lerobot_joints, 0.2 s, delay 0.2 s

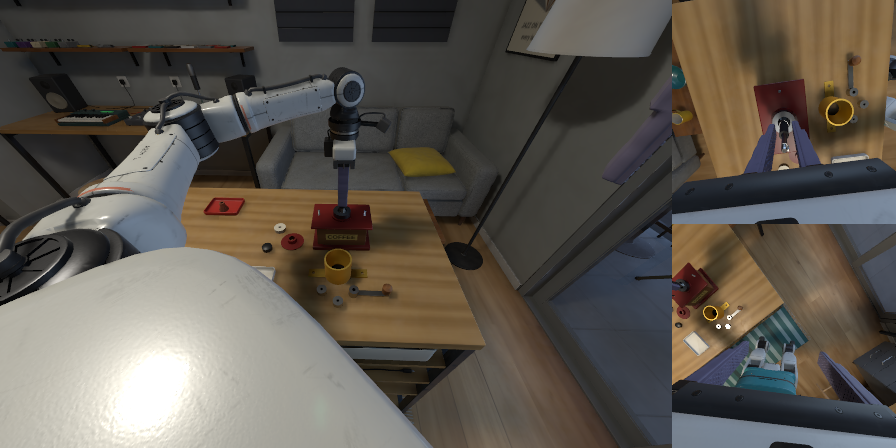R joints 153 10 -116 75 -28 100 -125, 370 -40 435, 0 0 -100, 0 -100 0, 128. L joints 95 64 -87 87 92 -98 -21, 481 416 153, 0 0 -100, -69 -72 0, 30. Torso joints 390. Base. Head 47 42. Camera 127 61 505, 51 54 -67, 73 -68 0
{"right_j1.pos": 153.4, "right_j2.pos": 9.7, "right_j3.pos": -116.2, "right_j4.pos": 75.1, "right_j5.pos": -28.3, "right_j6.pos": 99.6, "right_j7.pos": -124.6, "right_grip.pos": 100, "left_j1.pos": 95.1, "left_j2.pos": 64.5, "left_j3.pos": -86.7, "left_j4.pos": 87.1, "left_j5.pos": 91.9, "left_j6.pos": -98.2, "left_j7.pos": -21.1, "left_grip.pos": 23, "t1.pos": 389.6, "forward.pos": 0.0, "left.pos": 0.0, "turn_left.pos": 0.0, "pan.pos": 47.0, "tilt.pos": 42.0}

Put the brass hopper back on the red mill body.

{"right_j1.pos": 153.4, "right_j2.pos": 9.7, "right_j3.pos": -116.2, "right_j4.pos": 75.2, "right_j5.pos": -28.3, "right_j6.pos": 99.6, "right_j7.pos": -124.6, "right_grip.pos": 100, "left_j1.pos": 100.1, "left_j2.pos": 63.3, "left_j3.pos": -86.3, "left_j4.pos": 85.2, "left_j5.pos": 93.6, "left_j6.pos": -103.2, "left_j7.pos": -21.5, "left_grip.pos": 23, "t1.pos": 390.0, "forward.pos": 0.0, "left.pos": 0.1, "turn_left.pos": 0.0, "pan.pos": 47.0, "tilt.pos": 42.0}
